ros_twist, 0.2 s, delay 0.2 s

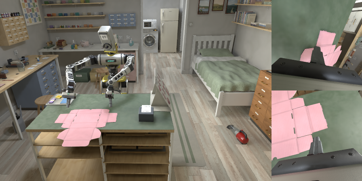R 683 -346 873, 57 -10 -81, -9 -99 6, 0. L 698 38 872, 64 5 -77, 77 -3 64, 0. Base. Camera 2175 257 1704, -91 0 -42, 2 100 -3

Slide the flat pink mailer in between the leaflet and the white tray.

right_twist: {linear: {x: 0.001, y: 0.001, z: 0.002}, angular: {x: 0.00, y: 0.00, z: 0.00}}
right_gripper: {position: 0.000}
left_twist: {linear: {x: 0.000, y: 0.000, z: 0.000}, angular: {x: 0.00, y: 0.00, z: 0.00}}
left_gripper: {position: 0.000}
cmd_vel: {linear: {x: 0.000, y: 0.000}, angular: {z: 0.00}}
